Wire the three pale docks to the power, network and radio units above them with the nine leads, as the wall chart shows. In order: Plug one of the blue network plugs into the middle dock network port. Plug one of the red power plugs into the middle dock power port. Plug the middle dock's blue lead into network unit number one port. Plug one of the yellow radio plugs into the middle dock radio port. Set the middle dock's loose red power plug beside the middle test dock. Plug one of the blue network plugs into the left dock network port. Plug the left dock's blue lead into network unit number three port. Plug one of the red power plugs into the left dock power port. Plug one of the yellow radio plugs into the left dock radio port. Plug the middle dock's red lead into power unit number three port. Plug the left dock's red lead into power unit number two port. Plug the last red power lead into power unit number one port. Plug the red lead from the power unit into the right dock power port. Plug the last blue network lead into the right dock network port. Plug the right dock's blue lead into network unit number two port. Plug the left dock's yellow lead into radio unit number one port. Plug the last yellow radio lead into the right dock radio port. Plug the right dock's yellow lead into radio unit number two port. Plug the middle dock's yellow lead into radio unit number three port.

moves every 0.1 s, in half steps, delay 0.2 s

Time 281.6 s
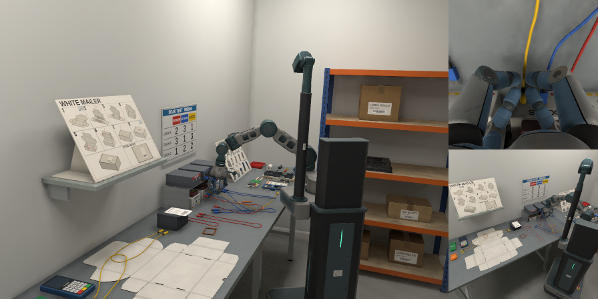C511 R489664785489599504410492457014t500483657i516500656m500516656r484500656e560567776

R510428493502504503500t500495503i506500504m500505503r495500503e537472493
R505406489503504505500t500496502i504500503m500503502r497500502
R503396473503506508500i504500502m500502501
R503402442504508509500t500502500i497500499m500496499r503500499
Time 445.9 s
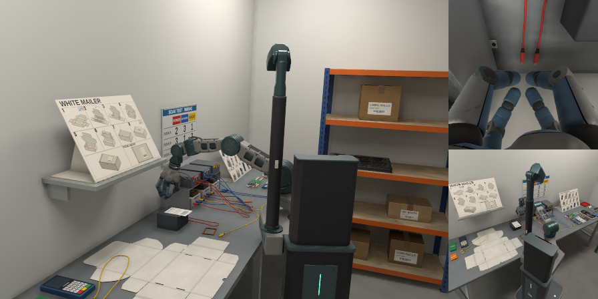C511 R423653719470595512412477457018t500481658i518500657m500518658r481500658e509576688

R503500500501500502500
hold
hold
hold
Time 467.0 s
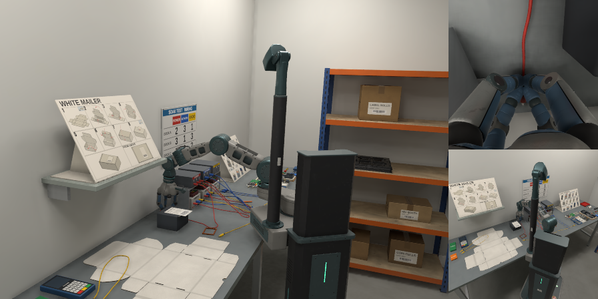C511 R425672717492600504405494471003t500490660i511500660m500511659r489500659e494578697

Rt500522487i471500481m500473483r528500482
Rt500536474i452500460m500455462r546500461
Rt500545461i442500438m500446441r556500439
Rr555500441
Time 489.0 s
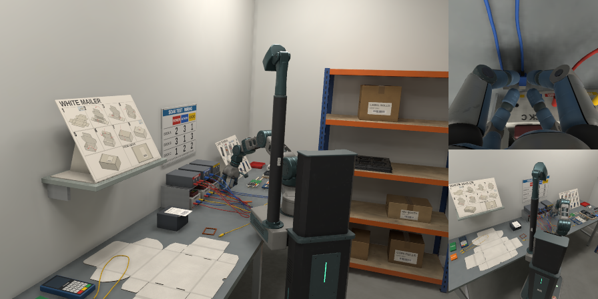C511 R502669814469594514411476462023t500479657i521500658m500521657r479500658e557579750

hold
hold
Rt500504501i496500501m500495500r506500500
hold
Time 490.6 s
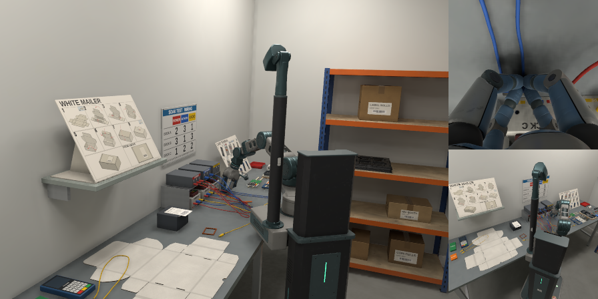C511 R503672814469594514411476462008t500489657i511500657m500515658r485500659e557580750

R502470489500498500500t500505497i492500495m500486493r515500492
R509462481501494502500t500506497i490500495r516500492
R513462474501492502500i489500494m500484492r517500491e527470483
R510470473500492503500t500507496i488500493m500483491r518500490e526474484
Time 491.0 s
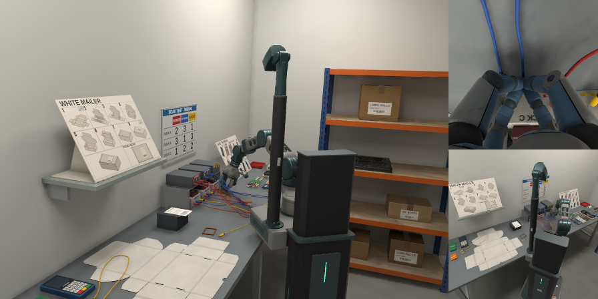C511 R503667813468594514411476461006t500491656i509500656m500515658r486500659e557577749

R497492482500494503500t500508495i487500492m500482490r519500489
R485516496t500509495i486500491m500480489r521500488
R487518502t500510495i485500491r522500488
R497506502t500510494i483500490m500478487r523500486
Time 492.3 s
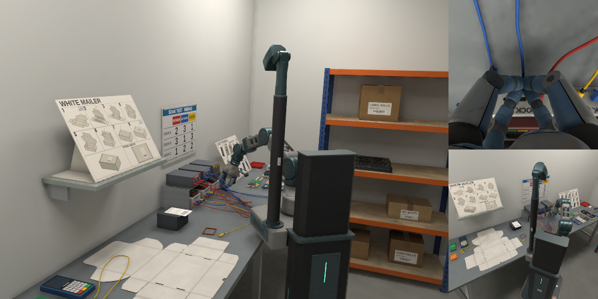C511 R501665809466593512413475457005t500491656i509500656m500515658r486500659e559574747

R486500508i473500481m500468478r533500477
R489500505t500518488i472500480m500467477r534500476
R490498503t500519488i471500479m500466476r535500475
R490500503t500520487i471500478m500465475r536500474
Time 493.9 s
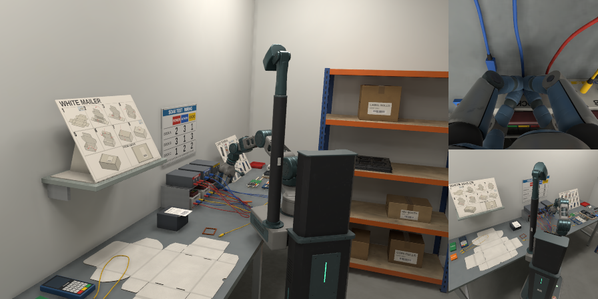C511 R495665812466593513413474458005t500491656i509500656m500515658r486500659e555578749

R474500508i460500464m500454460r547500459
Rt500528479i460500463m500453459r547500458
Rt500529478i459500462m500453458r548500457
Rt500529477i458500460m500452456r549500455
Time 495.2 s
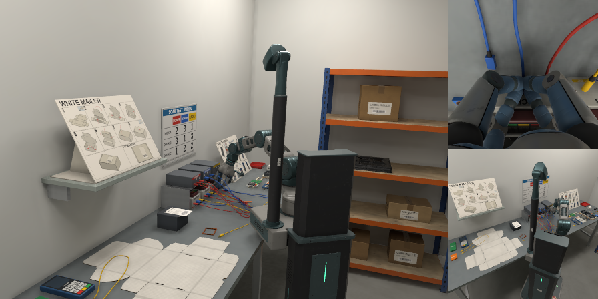C511 R494665812466593513413474458005t500491656i508500656m500515658r486500659e554578749

hold
Ri455500454m500449450r552500448
Rt500523482i465500469m500458465r543500464
Rt500504495i489500491m500483488r518500487
R506500498t500489501i510500501m500503498r496500498
Rt500487502i514500502m500506499r493500498
Rt500486503i515500503m500507500r492500499
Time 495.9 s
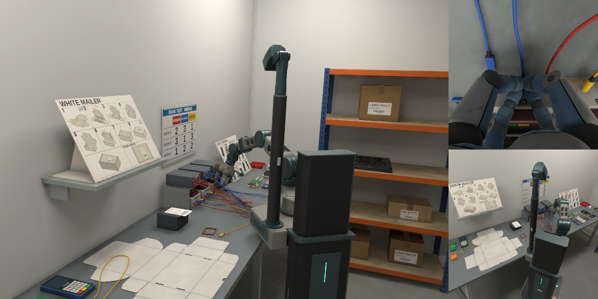C511 R494665812466593513413474458006t500491655i509500655m500515658r485500658e554578748

Rt500495502i508500502r495500501
R496500498t500500501i502500501m500502501
R498498497t500502500i499500500
R507486495r501500500
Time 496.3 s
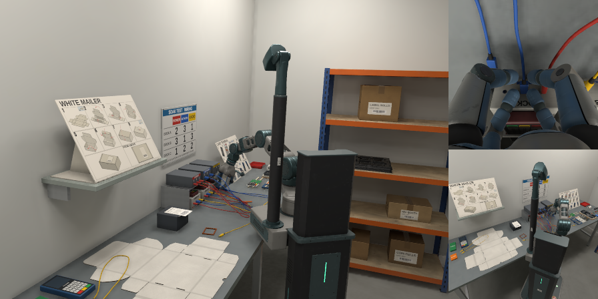C511 R495665812466593513413474458025t500477658i522500658m500521657r478500657e555578749

R517474496
R521466502
R525466512499502498500
R531474530499506498500
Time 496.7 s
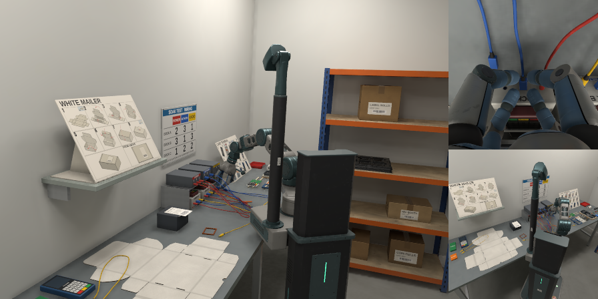C511 R497661811466593513413474458024t500479657i522500658m500522658r479500657e556575748

R534484542499506498500
R531494544498506497500
R527500538
R515500521502504499500
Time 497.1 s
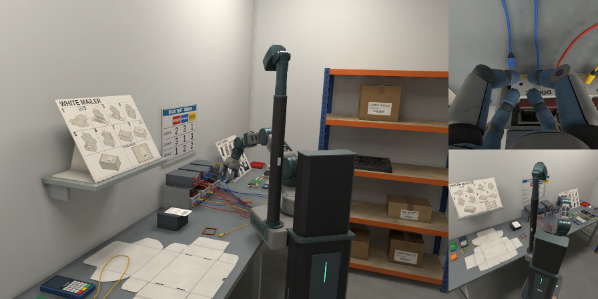C511 R504656818468594514411475461024t500479657i522500658m500522658r479500657e559575749

R507500507502502499500
hold
R497500500
hold
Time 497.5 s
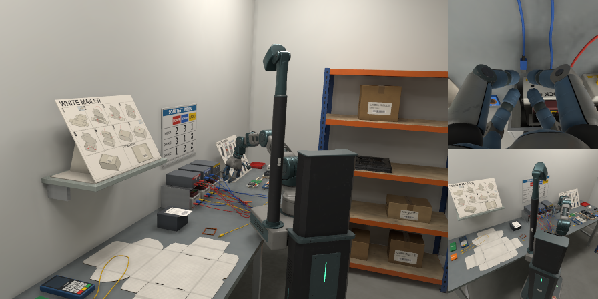C511 R506656822469594514410476463024t500479657i522500658m500522658r479500657e560578752

hold
hold
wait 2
R500518500
R498538501
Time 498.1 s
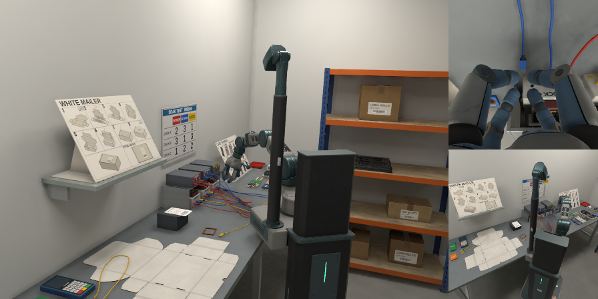C511 R506656821469594514410476463024t500479657i522500658m500522658r479500657e559578751

R496552501500502500500
R496552501
R497542500
R498530501
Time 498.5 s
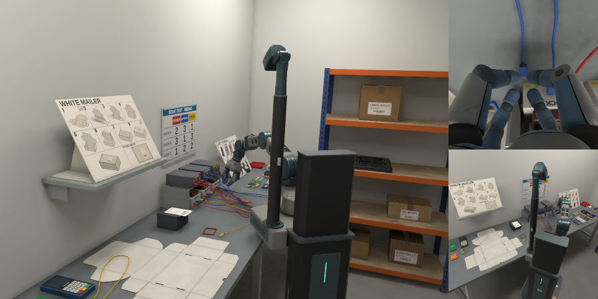C511 R506663822469594514410476463024t500479657i522500658m500522658r479500657e558581752

R500524500
R500520500
R501512502
R501506502
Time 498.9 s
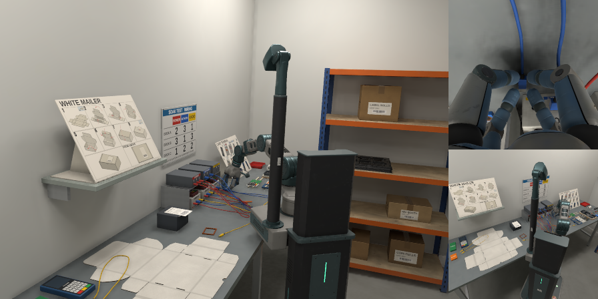C511 R505671822469594514410476463024t500479657i522500658m500522658r479500657e557585753

hold
Rt500504501i496500501m500494500r505500500
hold
Rt500504500i496500500m500494499r505500500
Rt500505500i495500500m500494499r505500500
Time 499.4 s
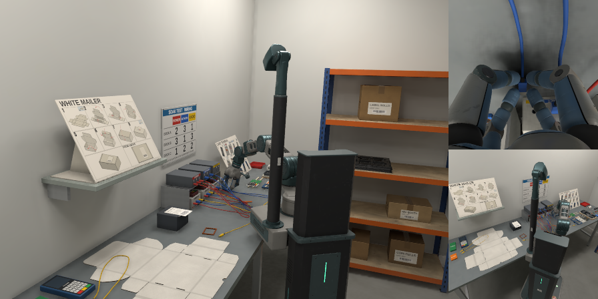C511 R505672822469594515410476464021t500481657i519500657m500520658r480500657e557585754

R497504500t500505500m500494500r505500500
Rt500500501i496500500m500501500r500500499
Rt500506497i492500496m500490495r510500495
Ri491500496r511500495
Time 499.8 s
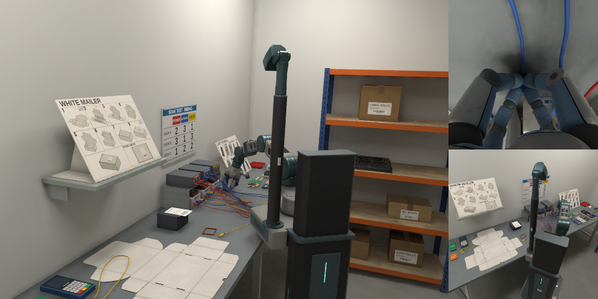C511 R505672822469594515410476464009t500487658i514500658m500515659r485500658e557585754

Rt500506497m500489495
Rt500507497i491500496m500488495r512500495
Rt500507497i490500495m500487494r513500494
Ri489500494m500485493r514500493
Rt500507496i489500494m500484492r516500492
R497502500t500507496i489500494m500483491r517500491
R497492500t500507496i488500493m500482490r518500490
R496480498t500508495i487500492m500481489r519500489
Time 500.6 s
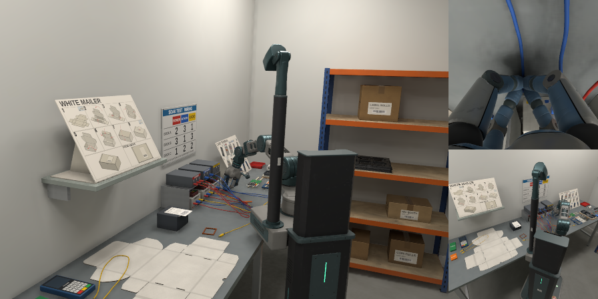C511 R505672822469594515410476464005t500491656i509500656m500515658r485500658e557585754

R499466498t500509495i486500491m500479488r520500488
R503454498i485500491m500478488r521500488
R503434498498498501500t500510494i484500490m500477487r523500487
R499414496t500511494i483500489m500476486r524500486
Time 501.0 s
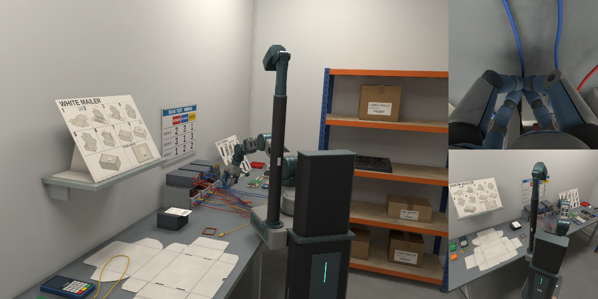C511 R505667822469594515410476463005t500491656i509500656m500515658r485500658e557583753

R499400491500498500500t500512493i482500488m500475484r525500485
R496394483500496500500i481500488m500474484r526500485
R491402463t500513492i480500487m500473483r527500483e512452472
R485416440498496501500t500514492i479500486m500472482r528500482
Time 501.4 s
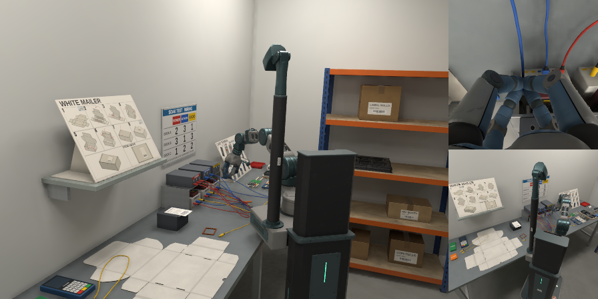C511 R505648820469594514411476462005t500491656i509500656m500515659r485500658e559575750

R479444415498496501500t500515491i478500485m500471481r529500481
R474472398500496500500i477500484m500470480r530500480
R472490390500494500500t500516490i476500483m500469479r531500479
R474496391i475500482m500468478r532500478
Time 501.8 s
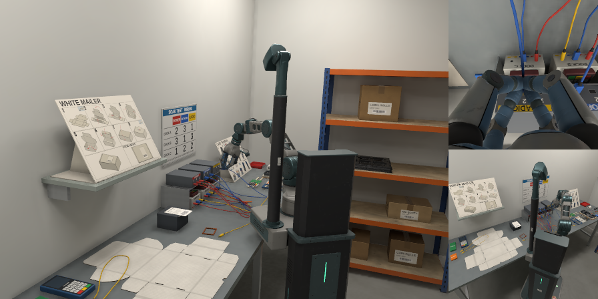C511 R501633806467594514412475460005t500491656i509500656m500515659r485500658e562563741

R475500395498496501500t500517489i474500481m500467477r533500477
R476502404t500518488i473500480m500466476r534500476
R476508424i472500479m500465475r535500475
R475516451t500519487i471500478m500464474r536500474
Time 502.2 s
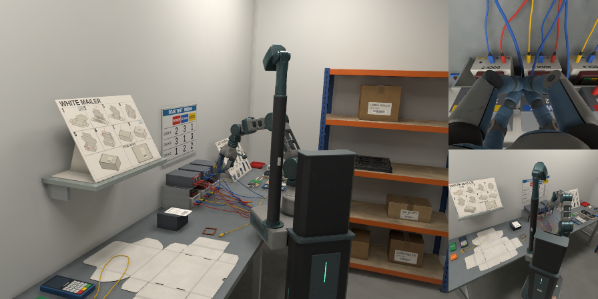C511 R496632783466593513413475457005t500491656i509500655m500515658r485500658e565551727

R475522478499498498500t500520487i470500477m500463473r537500473
R479526495t500520486i469500476m500462472r538500472
R487516502t500521486m500461471r539500471
Rt500522485i468500474m500460469r539500470
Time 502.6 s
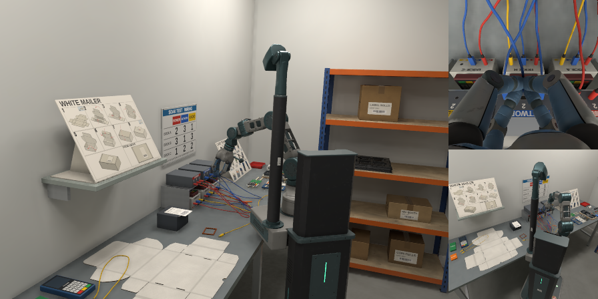C511 R491636774467594512413475457005t500491656i509500655m500515659r485500658e563549721

Rt500522484i467500473m500460468r540500468
Ri466500472m500459467r541500467
R497500500t500523483i465500471m500458466r542500466
R490500503501502502500t500524482i465500470m500457465r543500465
R483500504501504502500t500525482i464500469m500456464r543500464
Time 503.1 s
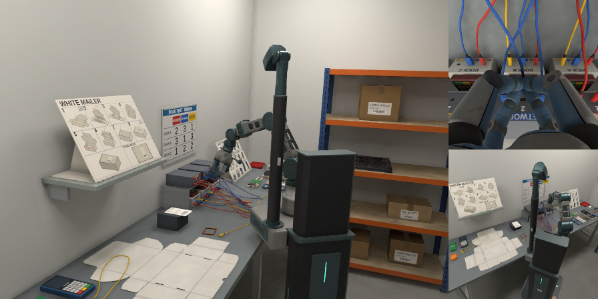C511 R490637775467594512413475457005t500491655i509500655m500515658r485500658e561550722

R480500507500504500500i463500468m500456463r544500463
R481500508t500526481i463500467m500455462r545500462
R485500506500502500500t500526480i462500466m500454460r546500461
R488500504t500527479i461500464m500454459r546500459
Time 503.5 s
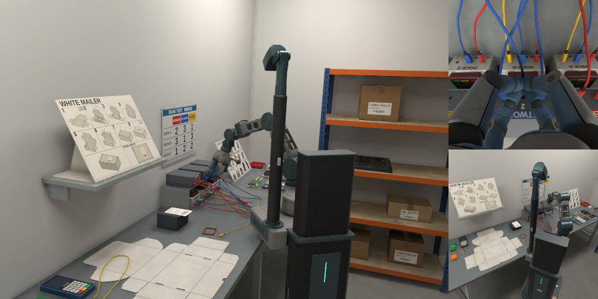C511 R487637775467593513413475458004t500491655i508500655m500515659r485500658e559551723

R490498503m500453458r547500458
R491500504t500528478i460500462m500452457r548500457
Ri459500461m500452455r548500455
Rt500529477i459500460m500451454r549500455
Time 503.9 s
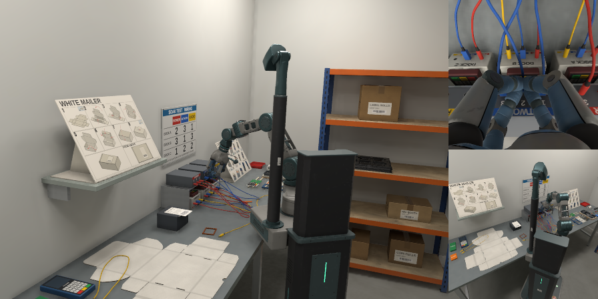C511 R484637777467593513412475459004t500491655i508500655m500515659r485500658e557552724

Rt500530476i458500459m500450453r549500453
Ri457500458m500450452r550500452
R496502501t500531475i457500457m500449451r551500451
R494500502t500531474i456500455m500449449r551500449
R491500501
R490500503
R488500504501500502500
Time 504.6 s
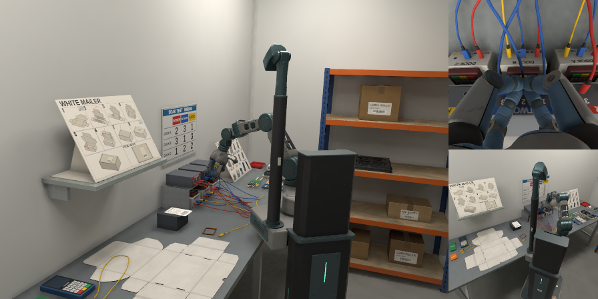C511 R483637777467593513412475459004t500492655i508500655m500515658r485500658e556552724

R485500503
R482500505
R477500506
R476500507
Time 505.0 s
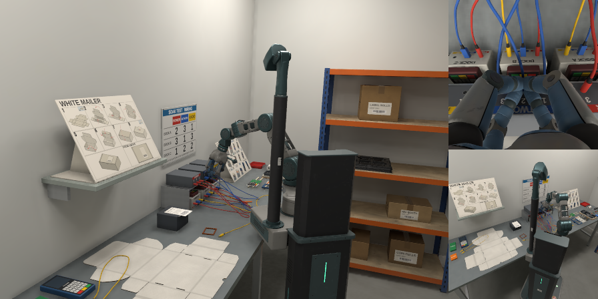C511 R482637777467593513412475459004t500492655i508500655m500515658r485500658e555553724

R476500507
hold
hold
hold
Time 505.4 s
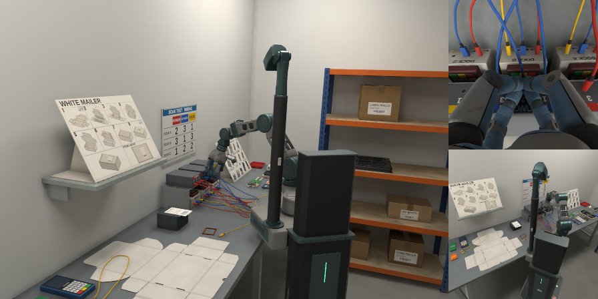C511 R481637778467594513412475460004t500492655i508500655m500515658r485500658e554553725

R490500503
R496500501
R500500497
R504500495
R505500497
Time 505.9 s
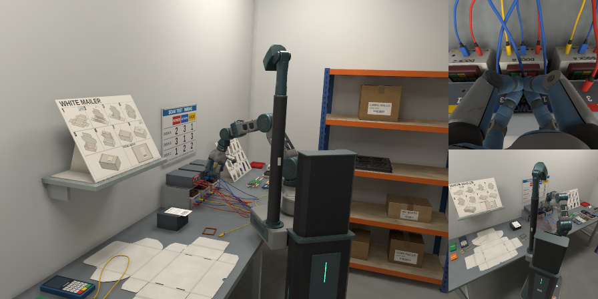C511 R481637778467593513412475459004t500492655i508500655m500515658r485500658e554553725

hold
R505498497
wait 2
Rt500522483i466500470m500458465r542500465
Rt500504496i490500492m500483488r517500488
Rt500489501i510500501m500504498r496500498
